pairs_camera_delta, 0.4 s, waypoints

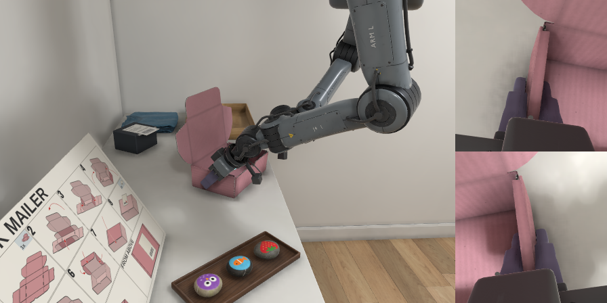R 52 17 1245, -57 56 60, 50 -34 80, 13. L -57 90 1075, -58 56 60, 50 -34 80, 14. Base. Camera 535, 1 -92 -39

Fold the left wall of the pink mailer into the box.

R: position x=-1 y=+3 z=+2 rotation rx=+1.3 ry=-0.7 rz=+1.7 grip=+13 | L: position x=+0 y=+14 z=+4 rotation rx=+0.9 ry=-0.2 rz=+1.7 grip=+12
